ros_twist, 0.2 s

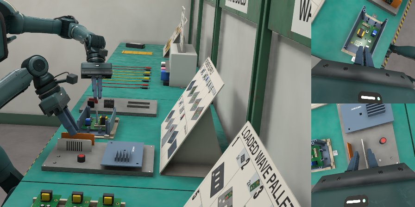R 437 -251 80, 52 0 -85, 0 -100 0, 25. L 461 71 100, 13 -55 -82, -97 -23 0, 5. Base. Camera 674 -1444 508, 0 96 -27, 100 2 5

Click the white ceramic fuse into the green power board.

right_twist: {linear: {x: 0.000, y: 0.000, z: 0.000}, angular: {x: 0.00, y: 0.00, z: 0.00}}
right_gripper: {position: 0.025}
left_twist: {linear: {x: -0.052, y: -0.160, z: -0.128}, angular: {x: -0.02, y: 0.04, z: -0.82}}
left_gripper: {position: 0.000}
cmd_vel: {linear: {x: 0.000, y: 0.000}, angular: {z: 0.00}}
